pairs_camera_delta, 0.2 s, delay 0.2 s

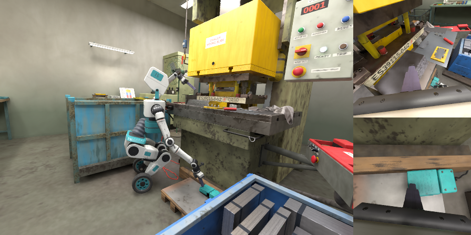R 251 657 1425, 34 90 26, 43 9 -90, 0. L 197 -312 1606, 74 67 -9, -24 14 -96, 0. Base. Camera 890, 4 -99 -16

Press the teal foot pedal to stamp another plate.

R: position x=-15 y=-55 z=-16 rotation rx=-0.6 ry=-1.2 rz=+0.7 grip=+1 | L: position x=+1 y=+0 z=-1 rotation rx=+0.1 ry=+0.0 rz=+0.1 | base forward=+0 left=+0 turn_left=+0.0
